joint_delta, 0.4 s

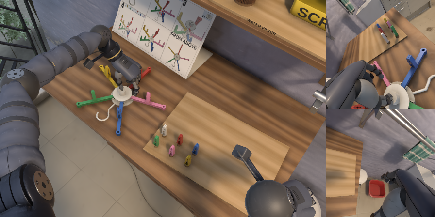R joints 94 13 -74 93 -122 98 -106, 561 29 282, 0 0 -100, 100 0 0, 96, tips 15 -12 123, 21 106 124, 4 106 125, -13 107 122, -28 104 102. L joints 17 80 -21 58 121 -76 -87, 422 619 61, 0 0 -100, -63 78 0, 24, tips 22 -19 125, 21 -77 127, 6 -38 69, -10 -40 66, -21 -39 60. Torso joints 684. Camera 226 -43 957, 26 49 -83, 91 -40 4

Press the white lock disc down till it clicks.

R500495498492499498498500 L522468493466474493483499t501500500i500500500m500500501r500501501l500500500
